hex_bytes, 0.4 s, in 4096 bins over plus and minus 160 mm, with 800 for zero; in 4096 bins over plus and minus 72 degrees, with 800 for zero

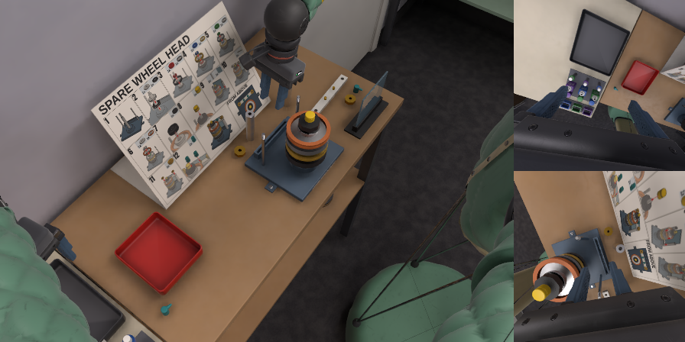R 26 860 742, -12 98 -14, -73 1 68, 36. L -332 718 251, 0 100 0, 47 0 88, 110. Camera 1903, -1 84 54, 100 1 0

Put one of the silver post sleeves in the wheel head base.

899A329D47FA7197FCAC57FA7FE7FE8008007FF000
